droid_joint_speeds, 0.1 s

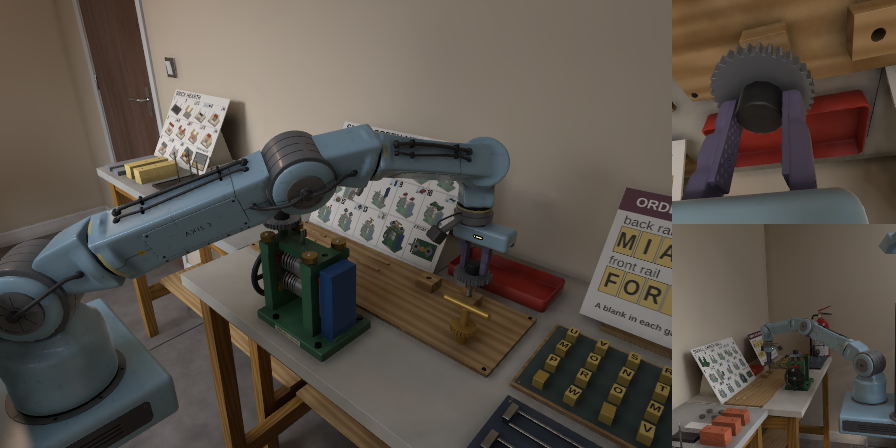R joints 34 65 19 38 -45 93 -51, 683 -337 951, 1 0 -100, -1 100 0, 29. Torso joints 518. Base. Camera 0 -670 1369, 64 64 -42, 71 -71 -1

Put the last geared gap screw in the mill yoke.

[-0.02, -0.23, -0.05, 0.02, -0.07, 0.23, -0.27, 1.00, 0.001, 0.000, 0.000, 0.00]
